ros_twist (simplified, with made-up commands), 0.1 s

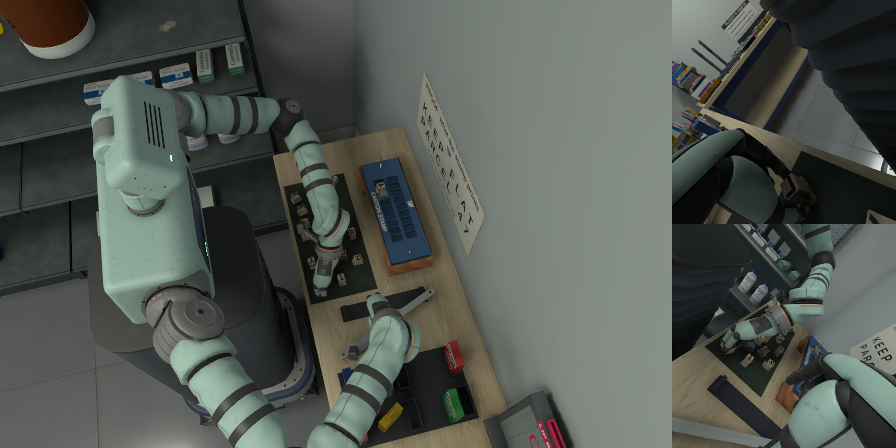R 398 -235 178, 0 0 -100, 9 100 0, 60, tips 13 -11 103, 13 88 104, 5 36 63. L 309 -77 23, 0 0 -100, 40 92 0, 12, tips 13 -22 104, 13 -56 105, 5 -37 62. Base. Camera 276 -570 1321, 7 45 -89, 97 -24 -4

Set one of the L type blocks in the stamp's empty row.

right_twist: {linear: {x: 0.000, y: 0.000, z: 0.000}, angular: {x: 0.00, y: 0.00, z: 0.00}}
right_gripper: {position: 0.060}
right_thumb: {thumb_x: 0.000, thumb_y: 0.000, thumb_z: 0.000}
right_index: {index_x: 0.000, index_y: 0.000, index_z: 0.000}
right_middle: {middle_x: 0.000, middle_y: 0.000, middle_z: 0.000}
left_twist: {linear: {x: 0.000, y: -0.001, z: -0.005}, angular: {x: 0.00, y: 0.00, z: 0.00}}
left_gripper: {position: 0.005}
left_thumb: {thumb_x: 0.001, thumb_y: -0.025, thumb_z: 0.000}
left_index: {index_x: 0.001, index_y: 0.025, index_z: 0.002}
left_middle: {middle_x: 0.000, middle_y: 0.000, middle_z: 0.000}
cmd_vel: {linear: {x: 0.000, y: 0.000}, angular: {z: 0.00}}
